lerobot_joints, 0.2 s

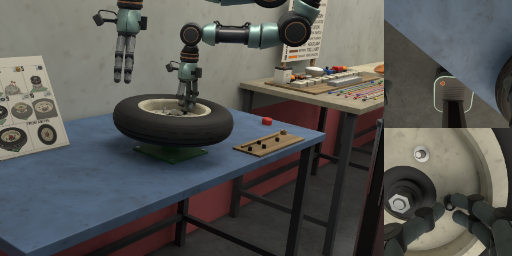R joints 13 10 74 10 -87 115, 484 -316 146, -1 0 -100, -47 -88 1, 7, tips 0 -12 145, 12 11 146, -12 12 146. L joints 49 -15 46 -10 -96 101, 637 90 314, 0 0 -100, 0 -100 0, 126, tips 0 75 145, 12 -74 147, -12 -74 147. Torso joints 939. Base. Camera 506 1303 528, -3 -96 -27, -100 1 9
{"right_j1.pos": 12.7, "right_j2.pos": 10.1, "right_j3.pos": 74.3, "right_j4.pos": 9.6, "right_j5.pos": -87.3, "right_j6.pos": 115.3, "right_grip.pos": 6, "right_thumb_x.pos": 0.0, "right_thumb_y.pos": -12.4, "right_thumb_z.pos": 145.1, "right_index_x.pos": 11.5, "right_index_y.pos": 11.4, "right_index_z.pos": 145.8, "right_middle_x.pos": -11.5, "right_middle_y.pos": 12.2, "right_middle_z.pos": 146.3, "left_j1.pos": 49.2, "left_j2.pos": -15.1, "left_j3.pos": 45.6, "left_j4.pos": -9.9, "left_j5.pos": -95.7, "left_j6.pos": 100.6, "left_grip.pos": 100, "left_thumb_x.pos": 0.0, "left_thumb_y.pos": 75.1, "left_thumb_z.pos": 145.4, "left_index_x.pos": 11.5, "left_index_y.pos": -74.1, "left_index_z.pos": 146.5, "left_middle_x.pos": -11.5, "left_middle_y.pos": -74.1, "left_middle_z.pos": 146.5, "t1.pos": 938.6, "forward.pos": 0.0, "left.pos": 0.0, "turn_left.pos": 0.0}

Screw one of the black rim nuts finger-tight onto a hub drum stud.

{"right_j1.pos": 12.4, "right_j2.pos": 10.3, "right_j3.pos": 74.6, "right_j4.pos": 10.2, "right_j5.pos": -87.4, "right_j6.pos": 85.8, "right_grip.pos": 7, "right_thumb_x.pos": 0.0, "right_thumb_y.pos": -14.4, "right_thumb_z.pos": 145.1, "right_index_x.pos": 11.5, "right_index_y.pos": 11.6, "right_index_z.pos": 145.8, "right_middle_x.pos": -11.5, "right_middle_y.pos": 13.2, "right_middle_z.pos": 146.3, "left_j1.pos": 49.2, "left_j2.pos": -15.1, "left_j3.pos": 45.6, "left_j4.pos": -9.9, "left_j5.pos": -95.7, "left_j6.pos": 100.6, "left_grip.pos": 100, "left_thumb_x.pos": 0.0, "left_thumb_y.pos": 75.2, "left_thumb_z.pos": 145.4, "left_index_x.pos": 11.5, "left_index_y.pos": -74.1, "left_index_z.pos": 146.5, "left_middle_x.pos": -11.5, "left_middle_y.pos": -74.1, "left_middle_z.pos": 146.5, "t1.pos": 938.6, "forward.pos": 0.0, "left.pos": 0.0, "turn_left.pos": 0.0}
